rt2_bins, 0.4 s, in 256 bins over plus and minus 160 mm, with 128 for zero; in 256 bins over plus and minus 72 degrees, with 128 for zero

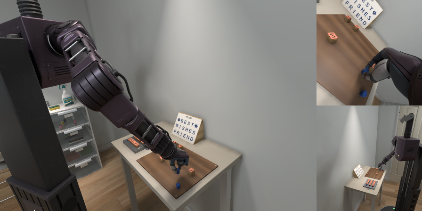R 139 -468 47, 0 0 -100, 92 -39 0, 4, tips 12 26 105, 14 49 106, 5 37 55, -8 34 50, -18 33 45. Base. Camera -355 -658 491, 85 42 -30, 41 -91 -11

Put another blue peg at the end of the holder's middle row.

0 174 198 137 128 128 128 255 128 128 128 128 128 128 128 129 128 128 128 128 128 129 128 128 128 128
